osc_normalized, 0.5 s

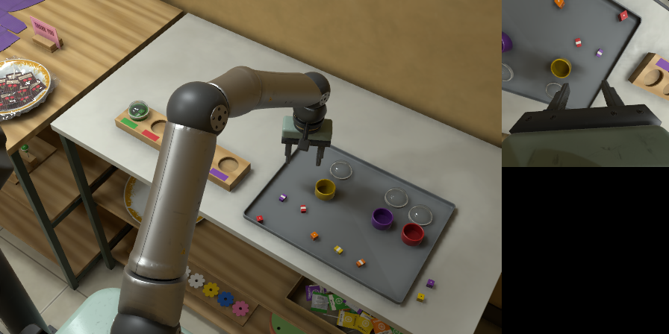R 624 20 107, 0 0 -100, -47 89 0, 61. Base. Camera -213 -367 1181, 54 34 -77, 55 -84 1

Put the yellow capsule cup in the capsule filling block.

[0.064, -0.364, -0.279, 0.000, 0.000, 0.000, -0.11, 0.000, 0.000, 0.000]
